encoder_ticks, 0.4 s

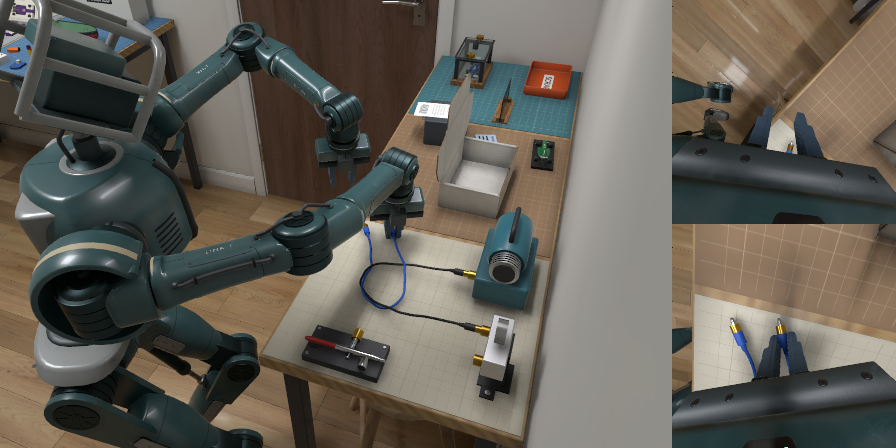R joints 93 -7 -102 45 -73 74 -37, 562 90 866, 2 20 -98, 100 -6 0, 12. L joints 114 35 -112 98 -80 93 150, 467 204 941, 0 27 -96, 100 1 0, 30. Torso joints 316. Base. Camera 341 -828 1684, 8 76 -64, 99 -14 -4
3102,1971,891,2562,1221,2887,1632,12,3342,2441,770,3169,1140,3104,3752,30,316,0,0,2048

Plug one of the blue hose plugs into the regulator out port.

3124,1990,895,2593,1224,2896,1670,0,3342,2441,770,3169,1140,3105,3753,30,316,0,0,2048
